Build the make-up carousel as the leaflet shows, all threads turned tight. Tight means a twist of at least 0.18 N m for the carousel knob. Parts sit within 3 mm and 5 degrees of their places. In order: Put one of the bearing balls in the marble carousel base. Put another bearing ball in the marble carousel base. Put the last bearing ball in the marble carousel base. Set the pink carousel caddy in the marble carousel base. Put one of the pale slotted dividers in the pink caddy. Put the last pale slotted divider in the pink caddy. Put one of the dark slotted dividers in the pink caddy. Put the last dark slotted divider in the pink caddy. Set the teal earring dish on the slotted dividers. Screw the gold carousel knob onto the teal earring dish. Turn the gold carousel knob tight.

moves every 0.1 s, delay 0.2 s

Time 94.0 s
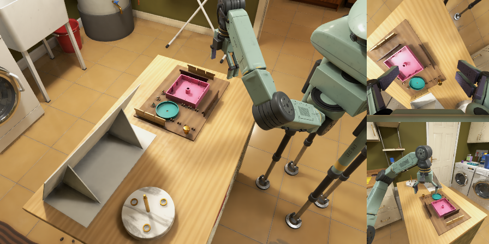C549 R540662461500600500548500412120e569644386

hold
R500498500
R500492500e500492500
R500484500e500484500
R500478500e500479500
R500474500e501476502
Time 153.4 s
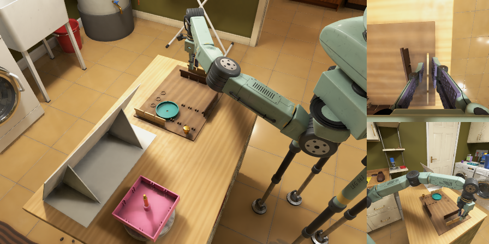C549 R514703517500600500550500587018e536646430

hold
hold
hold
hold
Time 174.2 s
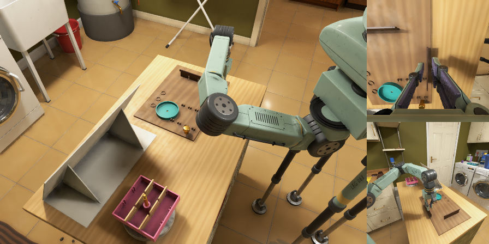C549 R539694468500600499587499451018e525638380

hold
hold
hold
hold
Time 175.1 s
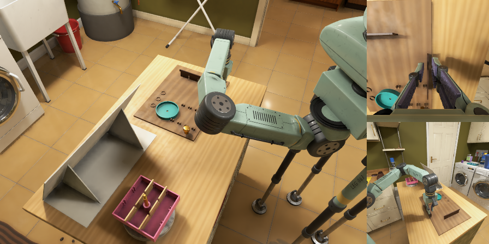C549 R540700469500600500587500451018e524641380

R500506500
R500504500
hold
hold
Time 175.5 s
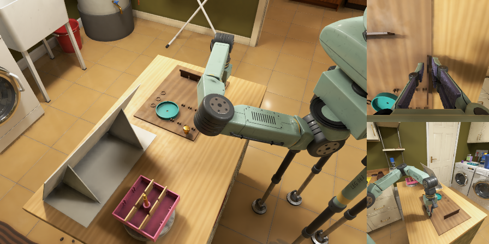C549 R540703469500600500587500451018e524642380

R500500500500500500482
hold
hold
hold
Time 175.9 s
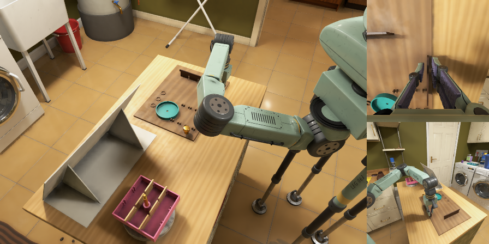C549 R540703469500600500587500451015e524642380

hold
hold
hold
hold
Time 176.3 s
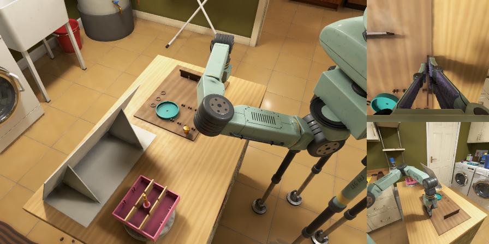C549 R540703469500600500587500451003e524642380

hold
hold
R500492499
R498484497500499500500
R491483485500494500500
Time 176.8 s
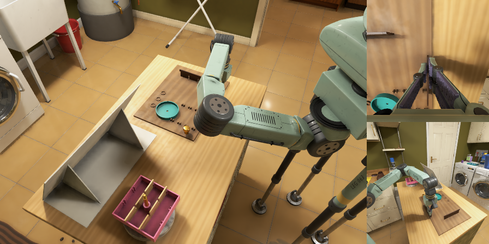C549 R540702469500600500587500451003e524641380

R482486472500489500500
R477489462500486500500
R474491457500484500500
R473491456500484500500
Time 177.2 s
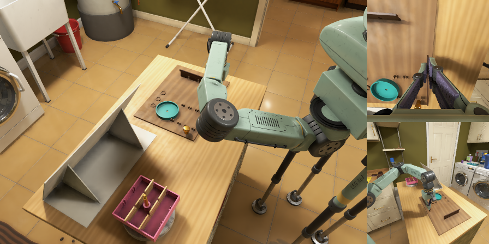C549 R533695458500600500593500464003e527638367

R473492457499484500500
R473492457499483500500
R473492456499483500500
R473491456499483500500
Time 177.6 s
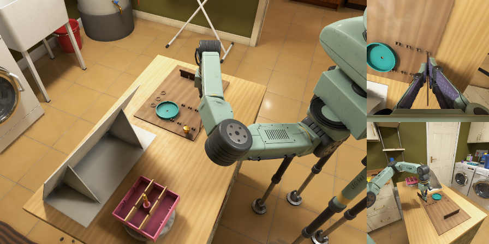C549 R521692439500600501599500489003e533637349

R472491456499483500500
R472491456500483500500
R474492456500484500500
R473492456499484500500
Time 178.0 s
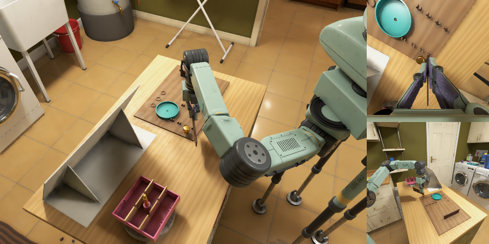C549 R509688419500600501599500515003e541636335

R473492457499484500500
R473492457499483500500
R473492456500483501500
R473492457500484501500
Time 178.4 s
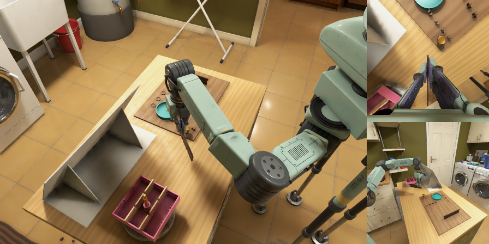C549 R497684399501600500592499539003e548636326

R473491456499484500500
R473491456499483500500
R473492457499483500500
R473492457499483501500
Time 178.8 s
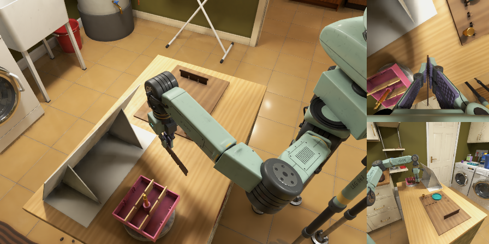C549 R486680380501600501579499561003e553635322

R472492455499483501500
R473492457500484501500
R475493460500485500500
R479500466499487500500
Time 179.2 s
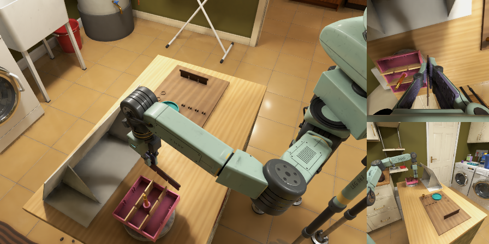C549 R474677360500600501561499579003e553635321

R484508475499491501500
R491513488499495501500
R497512497
R500507500
